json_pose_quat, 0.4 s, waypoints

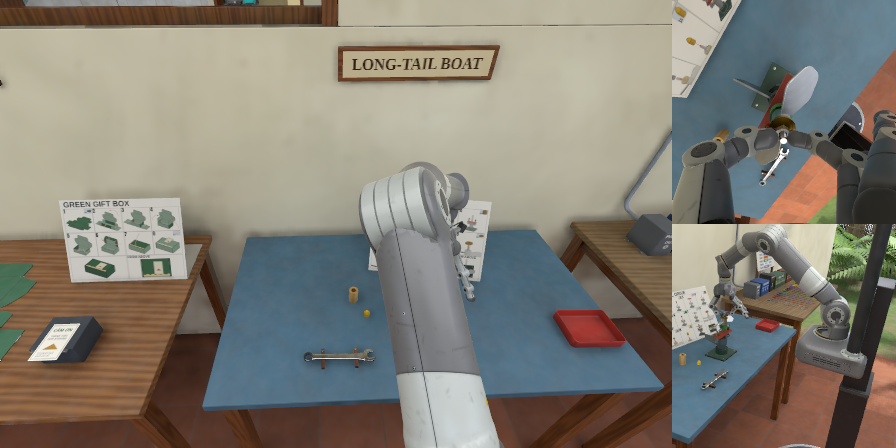R 646 -141 229, -6 -3 -100, -89 -45 7, 10, tips 0 -19 157, 30 117 163, 0 14 160, -30 117 163. Base. Camera 26 154 928, 78 -2 -63, -3 -100 0
{"arm": {"position": [0.646, -0.141, 0.229], "rotation": [0.029, 0.852, -0.523, -0.017], "gripper": 0.010, "thumb": [0.000, -0.019, 0.157], "index": [0.030, 0.117, 0.163], "middle": [0.000, 0.014, 0.160], "ring": [-0.030, 0.117, 0.163]}, "base": [0.000, 0.000, 0.000]}

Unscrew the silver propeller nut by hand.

{"arm": {"position": [0.648, -0.142, 0.229], "rotation": [0.034, 0.996, -0.085, -0.002], "gripper": 0.000, "thumb": [0.000, -0.015, 0.156], "index": [0.030, 0.105, 0.171], "middle": [0.000, 0.008, 0.157], "ring": [-0.030, 0.112, 0.167]}}
